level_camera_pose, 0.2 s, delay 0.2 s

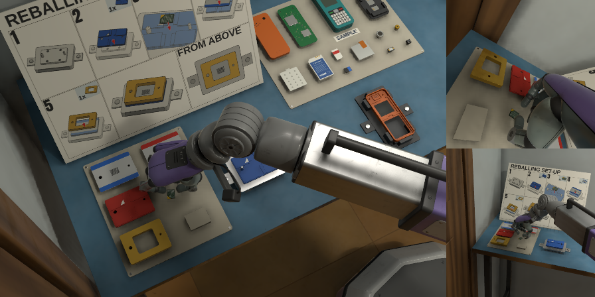R -59 915 335, 0 100 0, -100 0 -9, 3, tips 17 32 104, 18 63 104, 7 36 87, -8 32 78, -18 32 70. Base. Camera 931, 3 91 42, 100 -4 0
R485729334500600500400500491003t500500500i500500500m500500500r500500500l500500500 B500500500

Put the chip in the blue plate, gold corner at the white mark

R485733334500600499401500489003t500501500i500499500m500500499r500500499l501500500
